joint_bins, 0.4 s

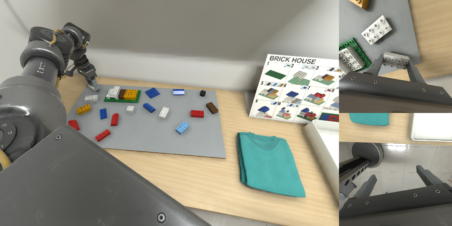R joints 160 65 -135 143 -84 32 121, 313 -409 284, 0 0 -100, 61 -79 0, 110. L joints 89 59 -128 29 -68 32 60, 440 760 49, 0 0 -100, 12 99 0, 62. Torso joints 736. Base. Head 32 51. Camera 115 41 606, 53 33 -78, 53 -85 0

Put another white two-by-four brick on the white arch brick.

127 128 128 127 128 128 128 254 157 151 146 196 114 81 109 122 128 128 128 128 128 128
